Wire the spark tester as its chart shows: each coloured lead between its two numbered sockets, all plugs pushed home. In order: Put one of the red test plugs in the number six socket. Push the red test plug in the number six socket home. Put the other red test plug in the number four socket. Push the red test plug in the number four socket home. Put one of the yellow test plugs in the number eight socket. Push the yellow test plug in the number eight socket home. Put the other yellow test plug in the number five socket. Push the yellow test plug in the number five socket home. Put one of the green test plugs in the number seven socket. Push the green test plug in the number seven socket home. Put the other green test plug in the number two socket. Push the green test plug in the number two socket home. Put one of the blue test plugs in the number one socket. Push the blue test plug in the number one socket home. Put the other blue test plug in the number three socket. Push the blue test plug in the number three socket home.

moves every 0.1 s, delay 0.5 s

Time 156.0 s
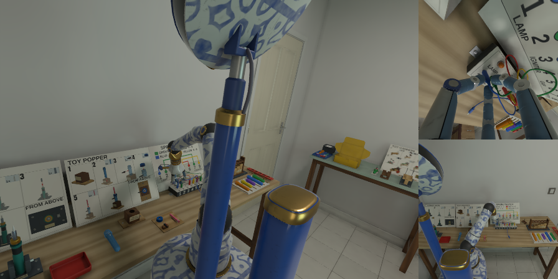C517 R471659540509598519542479588015t500484646i514508646m487508646e512564472

hold
Rt500504500i496498500m504497500
R500501500t500500501i499500500m501500500
Rt500506497i492495496m509495495
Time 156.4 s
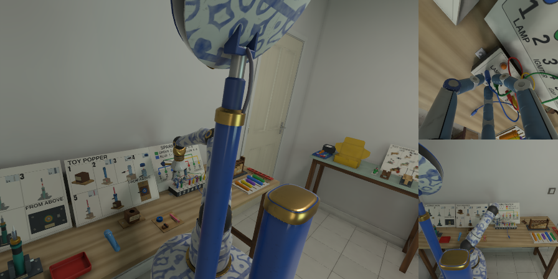C517 R471658540504599509542490590016t500484646i514508646m486508647e514566473

R500502500t500502500i499499500m501500500
R500502500t500504498i495497497m506497497
R500503500t500509496i488493493m512493493
R500505500t500514492i482489488m519489487
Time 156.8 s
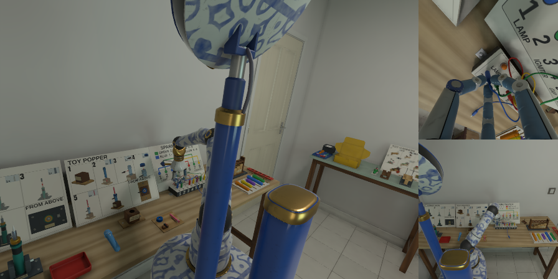C517 R471658540504599509542490590008t500488646i511507646m490506647e514566473

R500506500i483490489m517490488
R500508500t500512494i484491490m516491490
R500509500t500511494i485492490m515492490
R500511500
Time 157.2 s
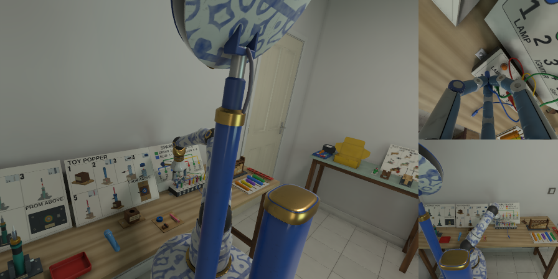C517 R471659540504599509542490590003t500490646i509505646m492504646e513566473

R501512500t500510494i486492491m514492491
R500509500
R500509500
Rt500512494i483491490m516491489
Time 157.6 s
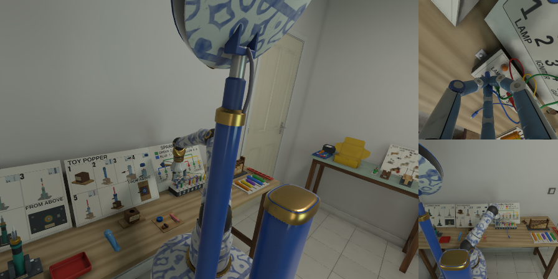C517 R471660540504599510542489590000t500492645i508504645m494503645e513567474

Rt500513493i482490488m518490488
hold
R500508500
R500504500t500507495i488493492m512493492
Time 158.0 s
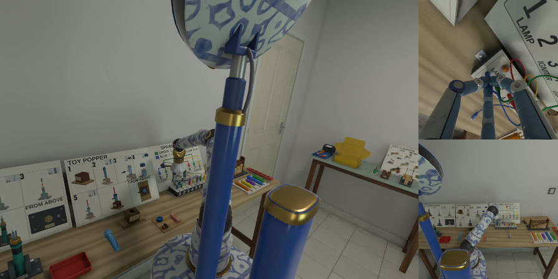C517 R471661540504599510542489590000t500492644i508504644m494504644e513567474

R500500500t500497500i499500499m500500499
R500497500t500490502i507505502m491505502
R500493500t500489502i509505502m489506502
R500489500i509505502m490506502
R500486500t500497501i504502501m496503501
R500480500
R501472500
R504460500499496498500
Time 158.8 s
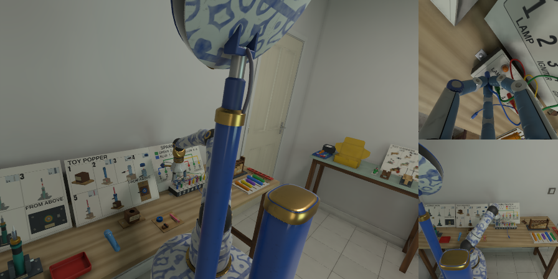C517 R471660540504599509542490590010t500486645i511507645m490506645e513567473

R508455499497491495500e501491494
R514469499494484491500
R520490499491478488500
R521505499489474487500
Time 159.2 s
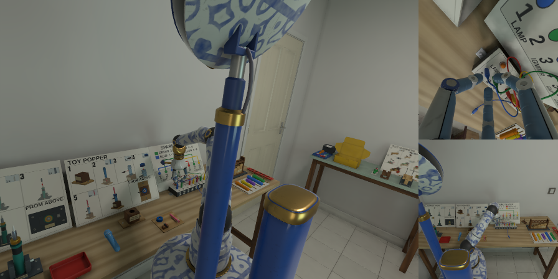C517 R471655540504599509542490590023t500481647i517510647m483510647e513564472

R522510499488474487500
R522512499487474488500
R522512499487475489500
R522512498486475489500
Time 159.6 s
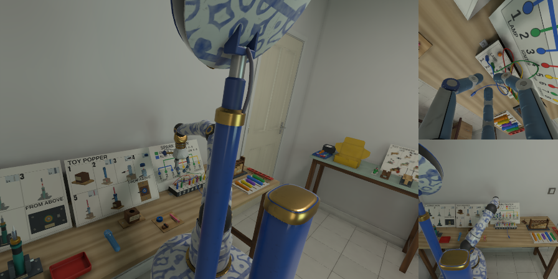C517 R475639539511599505526492596022t500481647i517510647m483510647e513562470

R522512498485476489500
R521512498483476490500
R522512499482477491500
R522512499481477492500e495523509
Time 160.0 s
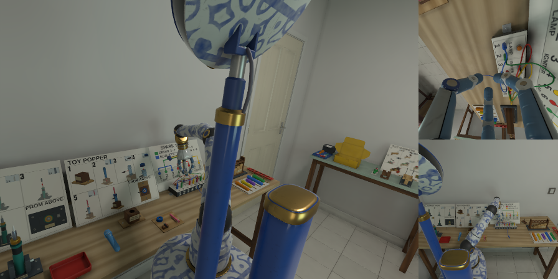C517 R485642539528596496488508599022t500481647i517510647m483510647e510569474

R522512498480478492500e495524509
R522512498480478492500e495523509
R523514498479479493500
R524518498478480494500
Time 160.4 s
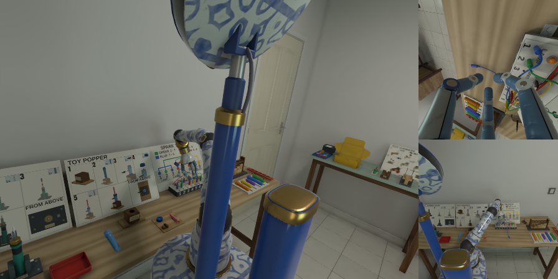C517 R493646538542590488461529587022t500481647i517510647m483510647e508574477

R525522497479482494500
R521525496486488496500
R514525496494495498500
R507516497
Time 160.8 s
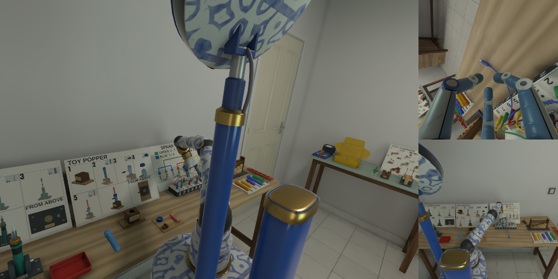C517 R503651537557580480442556559022t500481647i517510647m483510647e507583481

R502506498500500500500
hold
hold
hold
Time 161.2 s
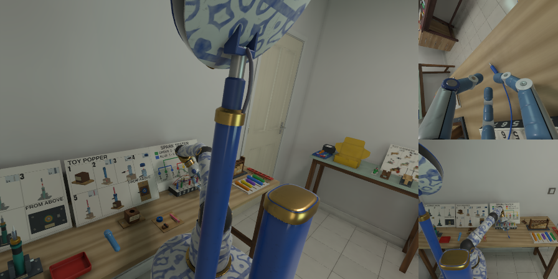C517 R514661536568569474436573525022t500481647i517510647m483510647e507593483

R500500500
R501500501
hold
hold
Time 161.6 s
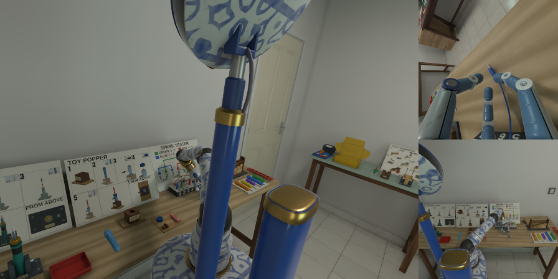C517 R515663535568568474436573524022t500481647i517510647m483510647e507593483

hold
R503504499
R508509497500499500500
R513515496
R514519495500499500500
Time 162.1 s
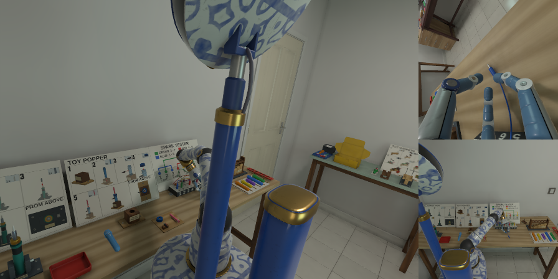C517 R515664535568568474436573525022t500481647i517510647m483510647e507594483

R511520496
R508518497
R505514499
R503510499
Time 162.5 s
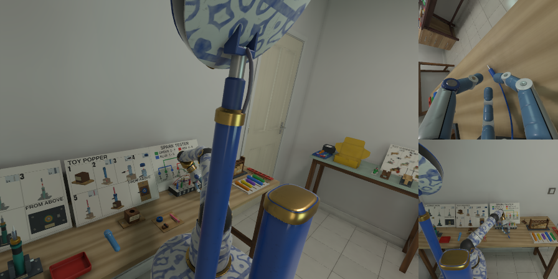C517 R517666535569568474436573524022t500481647i517510647m483510647e509593484

R501506499
Ri500503501
Ri500505502
Ri501506502m499506502
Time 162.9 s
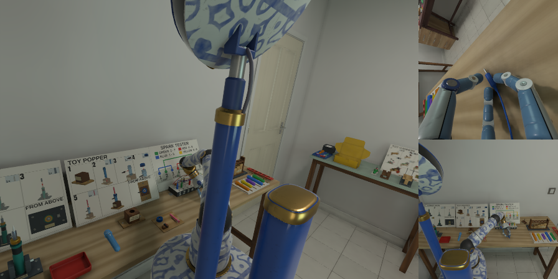C517 R522674533569568475436573523022t500481647i517510647m483510647e512595484

Ri491498501m509498501
Ri483495491m515495493
hold
Ri489500493m509500495
Rm509502497
Ri491501496
